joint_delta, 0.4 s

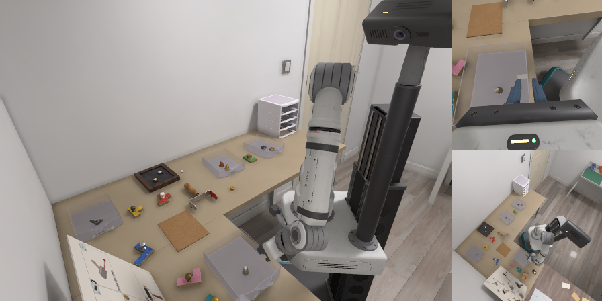R joints -73 18 135 -40 58 -27, 257 240 859, 42 -48 -77, -75 -66 0, 22. Torso joints 403. Base. Camera 299 794 1489, 10 -88 -46, -99 -10 -4

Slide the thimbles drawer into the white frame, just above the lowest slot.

R507551511467450547500 B500500500
